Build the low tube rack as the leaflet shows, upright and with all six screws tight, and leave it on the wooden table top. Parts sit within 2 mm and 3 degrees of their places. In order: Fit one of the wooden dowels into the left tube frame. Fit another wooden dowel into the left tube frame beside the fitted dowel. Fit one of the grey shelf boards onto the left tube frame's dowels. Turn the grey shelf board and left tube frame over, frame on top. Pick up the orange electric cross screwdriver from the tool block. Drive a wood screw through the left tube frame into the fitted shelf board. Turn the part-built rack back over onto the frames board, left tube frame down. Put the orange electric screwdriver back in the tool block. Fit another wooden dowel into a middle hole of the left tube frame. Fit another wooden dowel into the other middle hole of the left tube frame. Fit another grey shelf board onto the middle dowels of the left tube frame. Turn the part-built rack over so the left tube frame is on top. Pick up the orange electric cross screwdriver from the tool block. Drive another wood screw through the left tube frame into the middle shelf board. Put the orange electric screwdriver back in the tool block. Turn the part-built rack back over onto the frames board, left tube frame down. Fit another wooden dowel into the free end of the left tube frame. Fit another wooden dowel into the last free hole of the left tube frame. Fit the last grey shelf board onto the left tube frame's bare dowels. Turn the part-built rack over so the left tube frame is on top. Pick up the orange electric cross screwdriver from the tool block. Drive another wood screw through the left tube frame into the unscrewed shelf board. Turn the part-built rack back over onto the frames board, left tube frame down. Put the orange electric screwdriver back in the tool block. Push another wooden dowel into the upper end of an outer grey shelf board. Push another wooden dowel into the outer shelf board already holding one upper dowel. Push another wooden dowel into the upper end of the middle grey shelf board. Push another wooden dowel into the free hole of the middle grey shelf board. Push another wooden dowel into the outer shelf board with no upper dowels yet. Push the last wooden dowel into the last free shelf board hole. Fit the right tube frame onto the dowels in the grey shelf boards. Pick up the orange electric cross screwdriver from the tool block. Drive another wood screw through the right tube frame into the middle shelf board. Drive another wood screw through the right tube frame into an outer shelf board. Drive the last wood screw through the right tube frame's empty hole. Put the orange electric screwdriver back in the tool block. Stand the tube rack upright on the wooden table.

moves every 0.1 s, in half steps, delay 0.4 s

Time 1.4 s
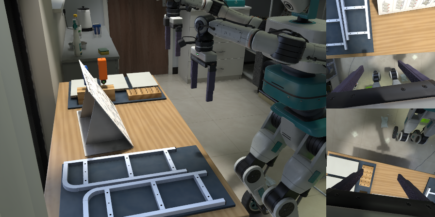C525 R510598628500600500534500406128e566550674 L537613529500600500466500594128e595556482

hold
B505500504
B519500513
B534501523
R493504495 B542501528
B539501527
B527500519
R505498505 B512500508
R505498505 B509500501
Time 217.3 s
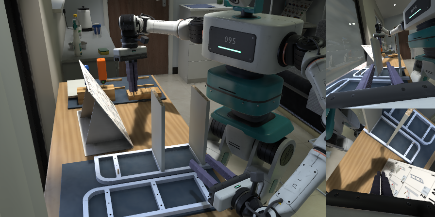C525 R469615536505599484425493435004e473564623 L527629440449497586586500551045e610584414

R487536394507516497500
R480552403508522500500
R472568420510528502500
R467582435511534506500
R464590455511534508500
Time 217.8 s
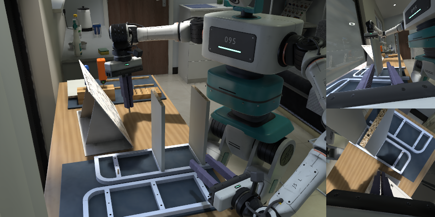C525 R468619504509599489422500438004e461569588 L527629440449497586586500551045e610584414

R462588473508532510500
R468570488504526511500
R478548498500518508500
R487524502
hold
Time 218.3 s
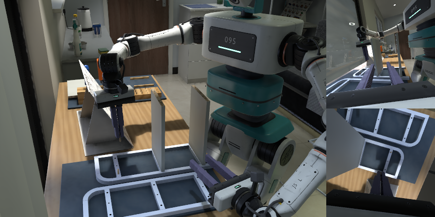C525 R460639486505600499407504463004e463575563 L527629440449497586586500551045e610584414

hold
hold
hold
hold
hold
hold
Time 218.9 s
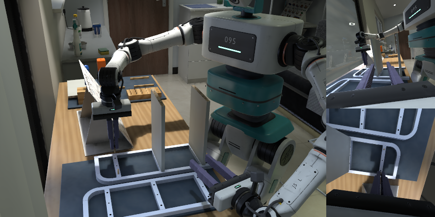C525 R456648485500600499404500473004e465579560 L527629440449496586586500551045e610584414

hold
R500506500502500500500
R500514500
R500522498
R500526498
R500524500
R500520500
R500514500500502500500
R500510500
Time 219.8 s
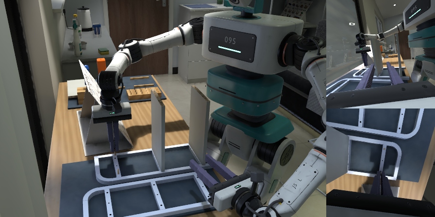C525 R456651485500600500404500473004e465580559 L527629440449496586586500551045e610584414

R500508500500500500500
hold
hold
R500510502
R500516502
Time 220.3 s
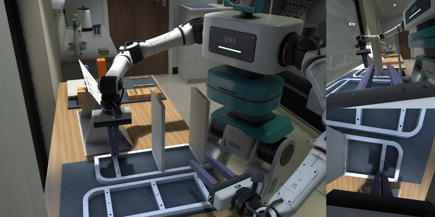C525 R456655485500600500403500474004e466582559 L527629440449497586586500551045e610584414

R500518502
R500520502
R500520502
hold
hold
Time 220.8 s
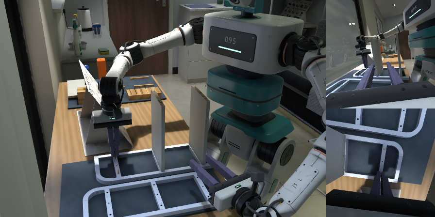C525 R456656485500600500403500474004e466582559 L527629440449496586586500551045e610584414

R498502498
hold
hold
hold
R500500500
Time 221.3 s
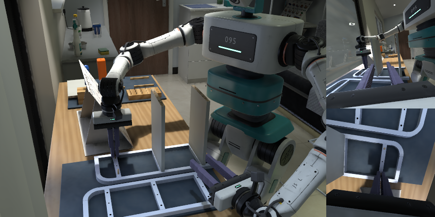C525 R456657485500600500403500474004e466582559 L527629440449496586586500551045e610584414

hold
hold
hold
hold
R500500500500500500514
hold
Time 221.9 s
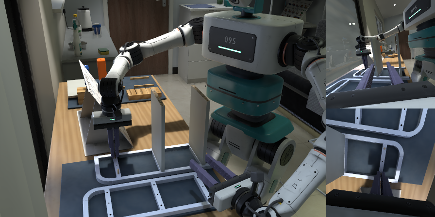C525 R456657485500600501403500474004e466582559 L527629440449496586586500551045e610584414

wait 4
L503494496
L506484489
R502490502 L512466478
R502472502 L520448467
R505452505 L527432456
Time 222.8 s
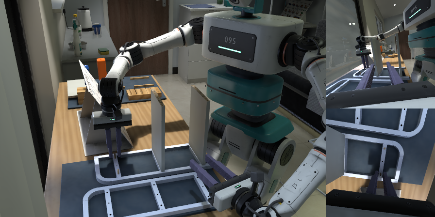C525 R456657485500600501403500474018e466582559 L527629440449496586586500551045e610584414

R512440512 L530422449
R520428522 L530420451
R528416534 L527426454
R533410539 L523440464
R535408541 L517460475
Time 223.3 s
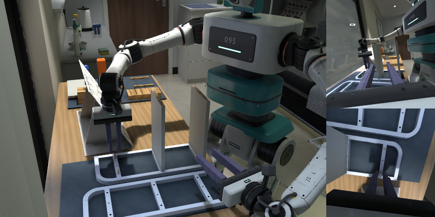C525 R457651485500600500403500474018e465580560 L532618433449497586586500551045e615578413

R535410539 L509478485
R534416537e493456527 L503492494
R529434532e494450519
R520454522e497458514 Le498498500
R510474512e499476506
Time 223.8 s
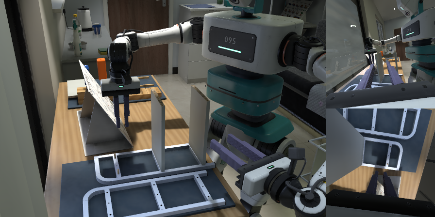C525 R464628494499600500403499474018e462571569 L538600422449497586586500551045e621570412

R503488505e500488502 L498498500e494492499
R502500502 Le500500500
hold
hold
hold
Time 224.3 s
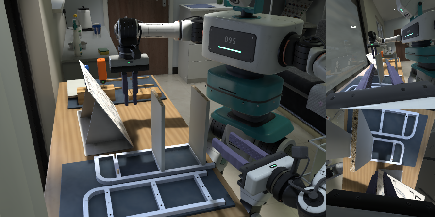C525 R471611501499600500403499474018e461560574 L539599421449496586586500551045e621569412

hold
B500500496
B500500486
B500500471
L498500502 B500500457
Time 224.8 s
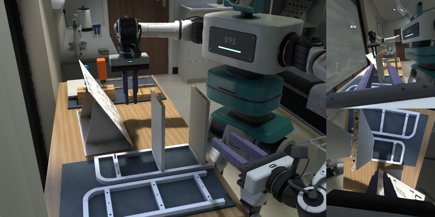C525 R471611502500600500403500474018e461560574 L539599421449496586586500551045e621569412

R498500502 B500500445
R500500502 L498500502 B500500437
R500500502 B500500432
B500500430
B500500432
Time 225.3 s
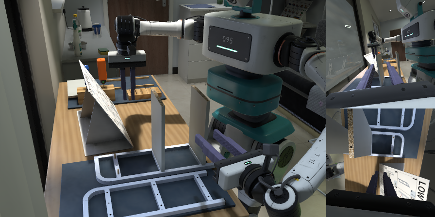C525 R467611514500600501401500484018e464560584 L526599426458496591591500542045e610569409

B500500438
L500500500500500500500 B500500447
B500500459
L500500498 B500500473
R500500498 L503500496 B500500487
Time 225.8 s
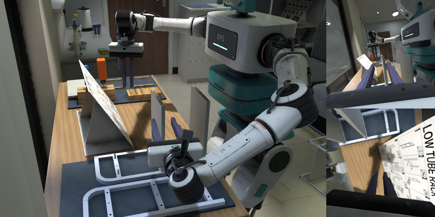C525 R464611546500600500401500510018e478560615 L498599446483496598599500517045e575569408

R501500496
hold
hold
L500500500
hold
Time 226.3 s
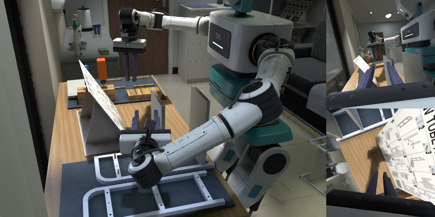C525 R465611560500600500402500521018e489560629 L488599457495496600600500505045e556569411

hold
R500502500 L500502500
R500512500e500512500 L500512500e500512500
R500528500e500528500 L500528500e500528500
R500542500e500540500 L500542500e500540500
R500552500e500546500 L500550500e498548502
R500546500e500542502 L500546500e498542502
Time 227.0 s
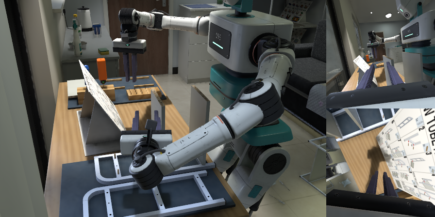C525 R465612559500600500402500521018e489560628 L488600456494496600600500506045e556569411

R500540500e500540500 L500542500e500538500
R500542500e500544500 L500542502e500544500
R500540500e500540500 L498538500e500540500
R500540500e500540500 L500540500e500540500
R500536500e500538500 L500536500e500536500
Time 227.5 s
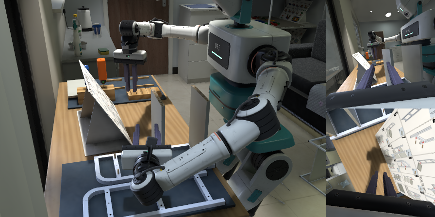C525 R465624559500600501402500521018e489570628 L488612456494496600600500506045e556580411

R500530500e500532500 L500530500e502532498
R500516500e500524498 L500518500e505524497
hold
hold
L500498500
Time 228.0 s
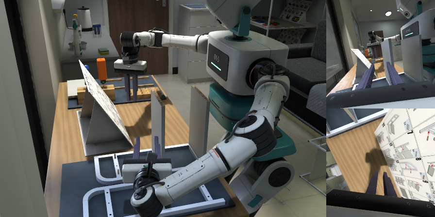C525 R465635559500600500402500521018e489582629 L488622456494496600600500506045e556591411

hold
hold
R502496513493504503540
R501488527482508507540
R500478545469514513540
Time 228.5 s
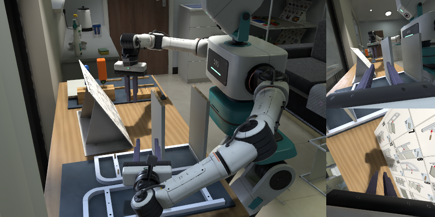C525 R465636559500600501402500521018e489585628 L488624456494496600600500506045e556594410

R499472561459520515540
R497470573452524515540
R492472576449528513540
R490474575448530508540
R485476579448532505540
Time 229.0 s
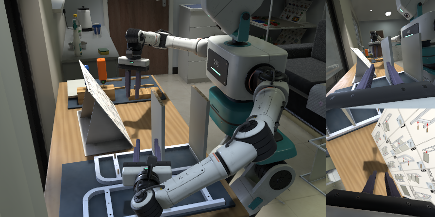C525 R465632567492598484404497529041e495586641 L488624456494496600600500506045e556594410

R481476582449532503540
R474478583449534501536
R470482584450536497500
R468484586450536493500
R464488585449534490500
